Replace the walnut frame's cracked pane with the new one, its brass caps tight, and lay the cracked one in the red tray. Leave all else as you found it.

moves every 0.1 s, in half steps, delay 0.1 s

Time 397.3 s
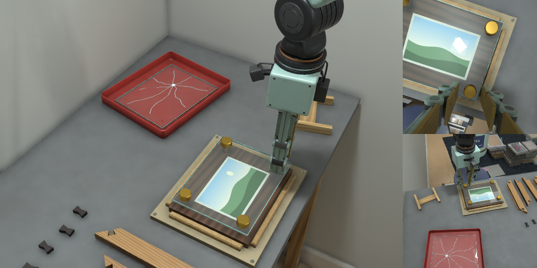C543 R546681432500600500533500594044e581491393

R471452486509494509540
R454446474515490515540
R438444465521488520540
R431440457522486524540
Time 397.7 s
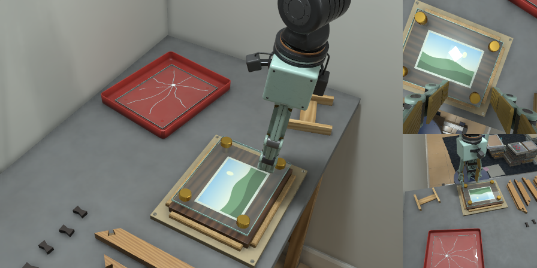C543 R537669428490599511527492596099e584481380

R428434450524486526540
R432432449522486528540
R440432447520486526540
R451444452516488521534
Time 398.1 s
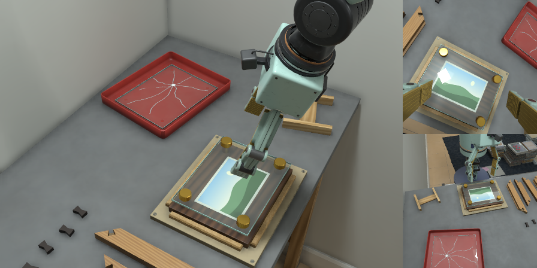C543 R524655419470592525519480596156e589471364

R459460455513492517500
R476476472507494511500
R489488489
hold
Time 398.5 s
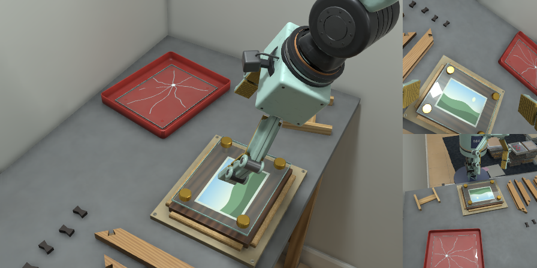C543 R518649412462588530517475595176e590468357

hold
R500500500500500502500
hold
hold
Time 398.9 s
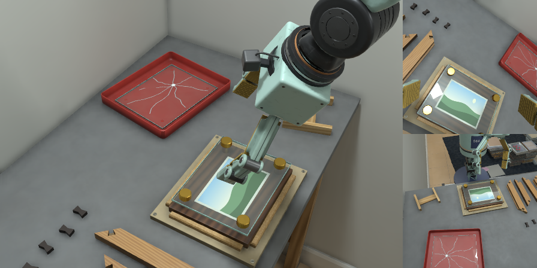C543 R518649412462587530517475595176e590468357

hold
hold
hold
hold
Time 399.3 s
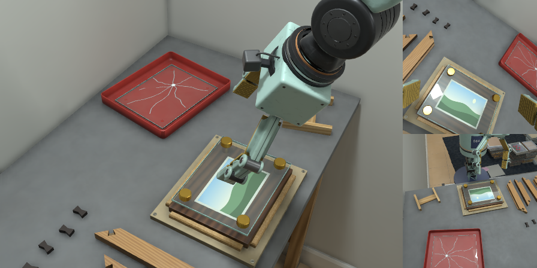C543 R518649412462587530517475595176e590468357

hold
hold
hold
hold
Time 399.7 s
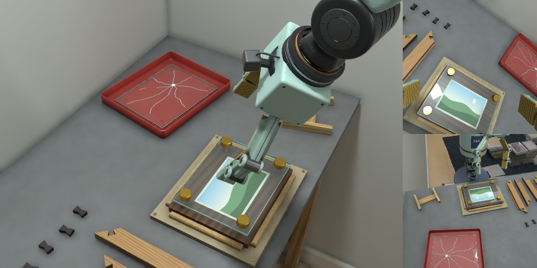C543 R518649412462587530517475595176e590468357

done
